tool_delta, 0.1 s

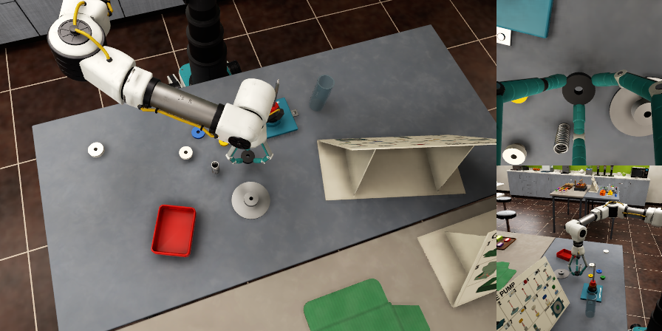R 37 922 399, 0 100 1, 4 1 -100, 33, tips 0 -23 199, 20 11 199, -20 11 199. Base. Camera 1791, 4 93 37, 100 -4 0

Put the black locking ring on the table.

R500500533500500500485t500509497i491493497m509492497 B500500500
